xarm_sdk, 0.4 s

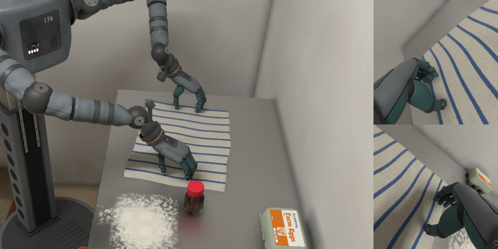R 548 142 29, 4 3 -100, 77 64 6, 56, tips 15 11 125, 21 82 125, 4 82 125, -12 82 122, -27 84 109. L 337 403 15, 0 0 -100, -77 -64 0, 54, tips 15 -13 125, 21 -82 125, 4 -82 125, -12 -83 122, -27 -84 109. Camera 1247 -625 1010, -52 59 -61, 71 70 8
right.set_servo_cartesian([547.7, 141.8, 28.6, 176.8, 0.1, 129.6])
right.set_gripper_position(493)
right.move_thumb(15.0, 11.1, 124.6)
right.move_index(21.0, 81.9, 125.3)
right.move_middle(4.1, 81.6, 125.4)
right.move_ring(-12.4, 82.4, 121.7)
right.move_little(-27.3, 84.3, 109.1)
left.set_servo_cartesian([336.8, 403.4, 15.2, -179.7, -0.1, -50.4])
left.set_gripper_position(481)
left.move_thumb(14.7, -12.7, 124.9)
left.move_index(20.9, -81.9, 125.3)
left.move_middle(3.8, -82.0, 125.4)
left.move_ring(-12.4, -82.9, 121.6)
left.move_little(-27.3, -84.3, 109.1)

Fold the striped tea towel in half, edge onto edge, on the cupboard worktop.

right.set_servo_cartesian([546.3, 140.7, 19.1, 179.7, 0.2, 128.6])
right.set_gripper_position(495)
right.move_thumb(14.9, 11.4, 124.6)
right.move_index(21.0, 82.3, 125.8)
right.move_ring(-12.5, 82.2, 121.7)
right.move_little(-27.1, 84.2, 109.1)
left.set_servo_cartesian([335.0, 404.0, 10.0, -179.8, 0.1, -50.5])
left.set_gripper_position(491)
left.move_thumb(12.9, -13.3, 125.1)
left.move_index(21.0, -82.4, 125.8)
left.move_middle(3.9, -84.1, 126.1)
left.move_ring(-12.4, -82.7, 121.6)
left.move_little(-27.1, -84.3, 109.1)
